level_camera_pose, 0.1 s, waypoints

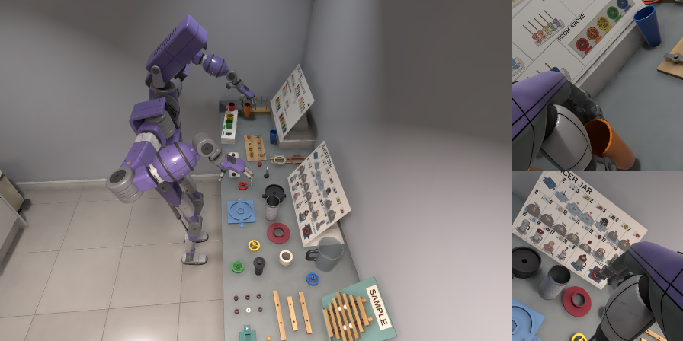R -46 877 796, 0 100 0, 100 0 9, 96, tips 15 -12 123, 21 106 124, 4 106 125, -13 107 122. L -9 1104 1630, 0 100 1, -97 0 25, 35, tips 15 -20 124, 24 -69 125, 6 -69 126, -10 -42 57. Base. Camera 2070, 3 72 69, 100 -4 0
R489719449500600500600500509096t500500500i500500500m500500500r500500500 L498776657500600501403500525035t500500500i500500500m500500500r500500500 B500500500

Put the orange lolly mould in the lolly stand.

R488719449 L488766654500600500403500525021t502484497i499508498m500509497r500499499 B501499500
